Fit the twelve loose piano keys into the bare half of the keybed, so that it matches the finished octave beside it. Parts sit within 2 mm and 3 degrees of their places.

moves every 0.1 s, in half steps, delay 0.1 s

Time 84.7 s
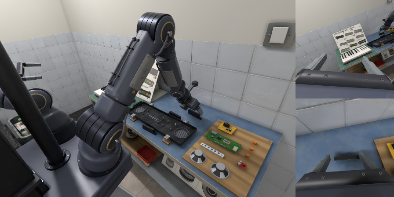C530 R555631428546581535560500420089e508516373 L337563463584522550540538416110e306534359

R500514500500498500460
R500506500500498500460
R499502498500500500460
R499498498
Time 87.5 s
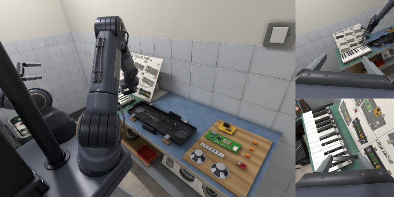C530 R449618484471582550586500551076e463517399 L337563463584522550540538416110e306534359

R409516542500464500500
R445518525503478501500
R482516508
R502510499
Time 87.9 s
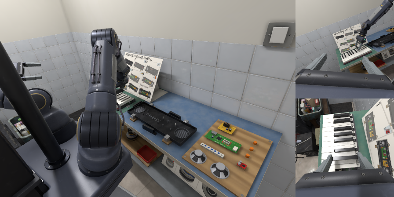C530 R433621491460582542573500569076e458525406 L336563463584522550540537416110e306534359

hold
hold
hold
R501500497
R501504497
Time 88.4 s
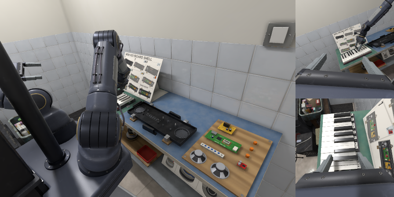C530 R433622491460581542573500569076e459525406 L337563463584522550540538416110e306534359

R501508497
R501510497
R501510497
R501512497
